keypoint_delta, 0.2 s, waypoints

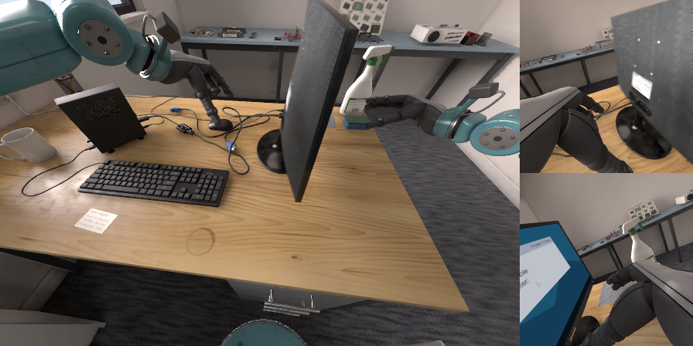R 290 238 414, -86 37 34, 37 0 93, 96, tips 15 -12 123, 21 106 124, 4 106 125. L -84 199 380, 52 85 -4, -12 3 -99, 71, tips 15 12 123, 15 -105 124, 6 -43 74. Base. Camera 441, 0 76 66, 100 0 0

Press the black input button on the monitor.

done
